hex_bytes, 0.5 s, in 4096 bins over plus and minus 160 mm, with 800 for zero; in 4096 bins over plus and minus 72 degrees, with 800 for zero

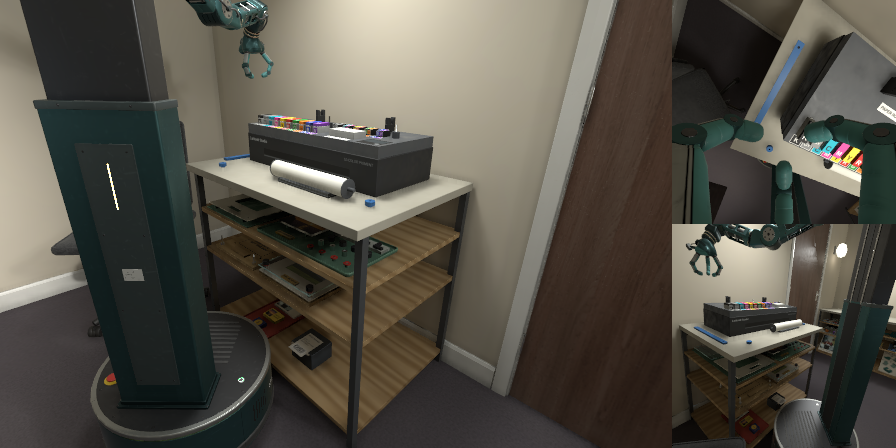R -326 14 1558, 8 100 2, 71 -4 -71, 48, tips 0 -32 137, 28 16 136, -28 16 137. Base. Camera 1107, 1 38 92, 100 -2 0

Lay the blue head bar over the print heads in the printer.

7DE7E99E1800800800AD1800800800800800800800800800800800800
